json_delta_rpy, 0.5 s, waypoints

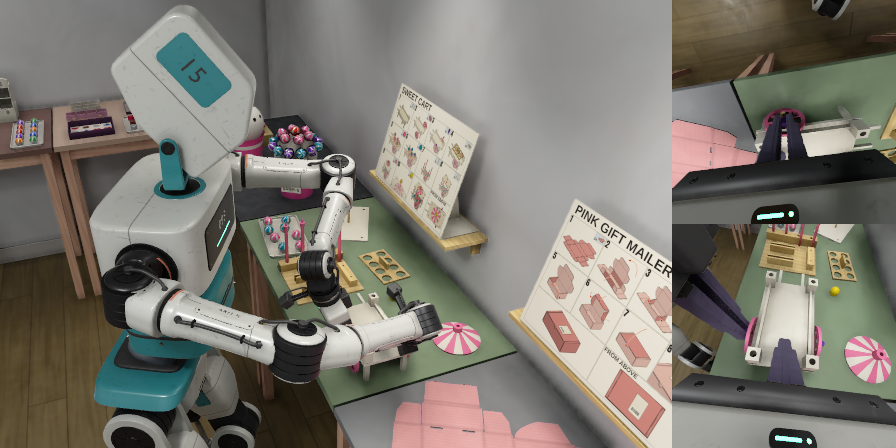R 488 34 79, -29 58 -76, 89 45 1, 0. L 404 19 72, 25 13 -96, -45 89 0, 10. Base. Camera 481 -1050 1054, -8 85 -52, 99 10 1

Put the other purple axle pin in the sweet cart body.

{"right": {"position": {"x": -0.8, "y": -0.4, "z": -6.0}, "rotation": {"roll": -0.5, "pitch": 0.1, "yaw": 0.1}}, "left": {"position": {"x": 2.0, "y": 0.2, "z": -10.8}, "rotation": {"roll": -0.1, "pitch": 0.0, "yaw": 0.0}, "grip": 0.00}}
